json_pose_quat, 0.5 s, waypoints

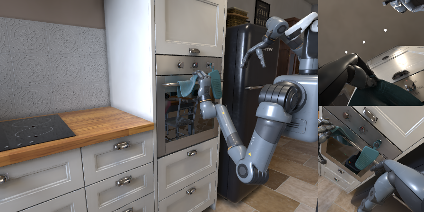R 343 -131 1216, 0 0 -100, 100 0 0, 96, tips 17 -13 122, 29 106 123, 6 107 125, -18 107 121. L 502 155 1175, 83 -14 54, 53 -11 -84, 0, tips 16 -37 125, 24 -52 125, 6 -52 125, -13 -48 121. Camera -194 946 1201, 79 -58 -19, -60 -80 -1
{"right": {"position": [0.343, -0.131, 1.216], "rotation": [0.001, -0.707, -0.707, 0.000], "gripper": 0.096, "thumb": [0.017, -0.013, 0.122], "index": [0.029, 0.106, 0.123], "middle": [0.006, 0.107, 0.125], "ring": [-0.018, 0.107, 0.121]}, "left": {"position": [0.502, 0.155, 1.175], "rotation": [0.560, -0.311, 0.362, -0.677], "gripper": 0.000, "thumb": [0.016, -0.037, 0.125], "index": [0.024, -0.052, 0.125], "middle": [0.006, -0.052, 0.125], "ring": [-0.013, -0.048, 0.121]}}

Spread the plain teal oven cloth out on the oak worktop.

{"left": {"position": [0.509, 0.273, 1.196], "rotation": [0.566, -0.367, 0.384, -0.630], "thumb": [0.019, -0.054, 0.120], "index": [0.023, -0.042, 0.122], "middle": [0.006, -0.048, 0.123], "ring": [-0.012, -0.049, 0.121]}}
